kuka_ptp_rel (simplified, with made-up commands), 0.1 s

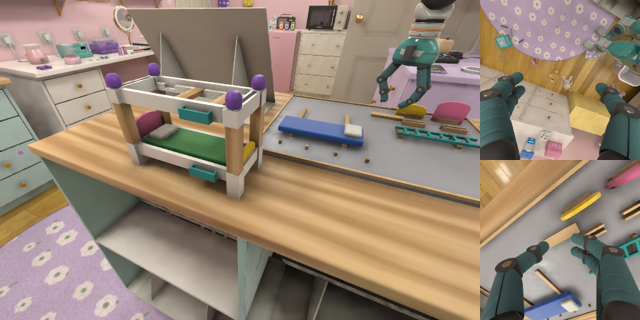R joints 51 99 -90 53 -46 61 -34, 261 -764 862, 1 0 -100, -98 20 0, 34, tips 0 -26 146, 12 25 147, -12 25 147. L joints 57 112 -33 123 -64 93 -104, 300 389 1097, 0 0 -100, -76 -65 0, 112, tips 0 66 145, 12 -64 147, -12 -64 147. Torso joints 483. Base. Head -46 35. Camera 170 -63 1056, 57 -59 -57, -72 -70 0

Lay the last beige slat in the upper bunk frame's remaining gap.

R: PTP_REL {A1 0.37, A2 0.43, A3 -0.16, A4 0.55, A5 -0.17, A6 0.00, A7 6.66}
R: GRIP(16.1)
L: GRIP(112.7)
